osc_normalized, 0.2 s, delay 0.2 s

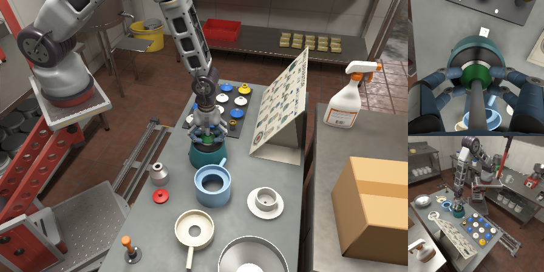R 547 -350 882, 1 0 -100, 83 -55 1, 42, tips 19 -29 131, 18 29 131, -18 27 131, -18 -26 130. Base. Camera 153 -955 1625, 37 60 -71, 83 -55 -3

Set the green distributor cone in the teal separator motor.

[-0.002, -0.002, 0.013, 0.000, 0.000, 0.000, 0.31, 0.000, -0.013, 0.003, 0.000, 0.019, 0.003, 0.000, 0.019, 0.003, 0.000, -0.013, 0.000, 0.000, 0.000, 0.000]
